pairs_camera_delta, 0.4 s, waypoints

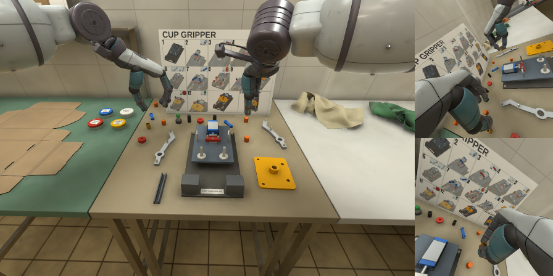R 127 -96 596, 0 80 61, 23 -59 78, 0, tips 21 44 153, 24 72 155, 9 55 79. L -172 -112 617, 0 80 60, -83 33 -44, 45, tips 22 -25 153, 34 -91 155, 9 -90 154. Base. Camera 393, 0 -80 -60

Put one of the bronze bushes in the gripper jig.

R: position x=-69 y=+75 z=-96 rotation rx=-0.3 ry=-14.5 rz=-11.3 thumb thumb_x=+1 thumb_y=+8 thumb_z=-2 index index_x=+1 index_y=-8 index_z=-2 middle middle_x=+0 middle_y=+0 middle_z=+0 | L: position x=+0 y=+0 z=+0 grip=+1 thumb thumb_x=+0 thumb_y=+1 thumb_z=+0 middle middle_x=+0 middle_y=+0 middle_z=+0
